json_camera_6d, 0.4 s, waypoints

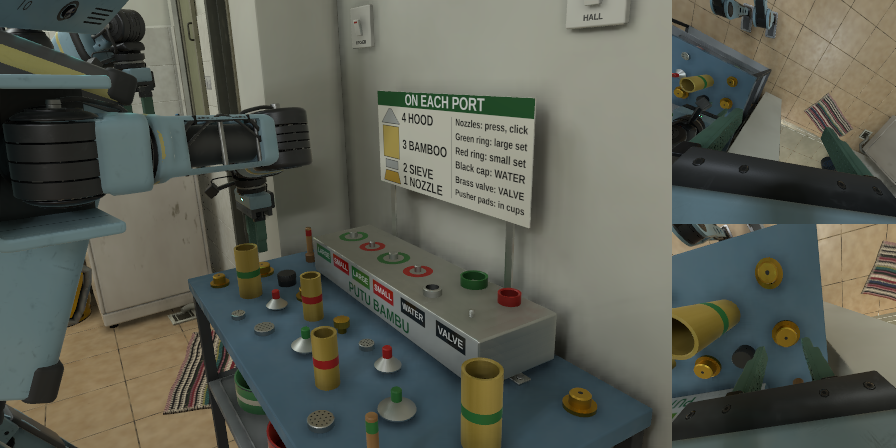R -176 43 1186, 7 95 29, -46 -23 86, 49. L -442 -224 1187, 6 95 31, -66 -19 73, 110. Base. Camera 463, -7 -95 -30
{"right": {"position": [-0.176, 0.043, 1.186], "rotation": [-0.885, 0.195, -0.423, -0.461, -0.229, 0.857], "gripper": 0.049}, "left": {"position": [-0.442, -0.224, 1.187], "rotation": [-0.749, 0.251, -0.613, -0.659, -0.192, 0.727], "gripper": 0.110}, "base": [0.000, 0.000, 0.000]}

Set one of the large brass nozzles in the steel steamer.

{"right": {"position": [-0.169, 0.095, 1.207], "rotation": [-0.886, 0.200, -0.418, -0.457, -0.238, 0.857], "gripper": 0.049}, "left": {"position": [-0.441, -0.224, 1.187], "rotation": [-0.749, 0.251, -0.613, -0.659, -0.192, 0.727], "gripper": 0.110}, "base": [0.000, 0.000, 0.000]}
